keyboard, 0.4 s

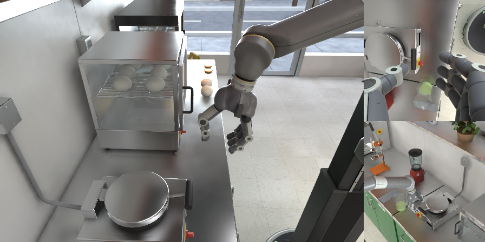R 109 465 580, -23 97 1, 97 23 -6, 56, tips 0 -43 176, 30 36 178, 0 36 178, -30 36 178. Camera 1718, -1 57 82, 100 1 0

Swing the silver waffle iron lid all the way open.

> a49 f77 s22 j6 x12 thumb 0 6 -2 index 0 -4 -1 middle 0 -4 -1 ring 0 -4 -1
